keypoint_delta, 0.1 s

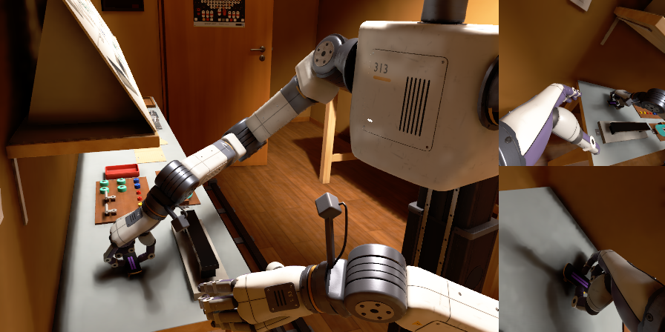R -250 537 786, -9 97 21, -92 0 -39, 14, tips 17 26 107, 18 66 108, 6 44 64, -10 41 57, -21 40 52. L -4 391 535, -31 47 82, 91 -11 41, 96, tips 15 12 123, 21 -106 124, 4 -106 125, -13 -107 122, -28 -104 102. Base. Camera 1347, 1 36 93, 100 -2 0

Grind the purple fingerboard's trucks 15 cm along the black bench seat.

R511471499485500494511499505t500507497i500491496m500501498r500500500l500500500 B500500500
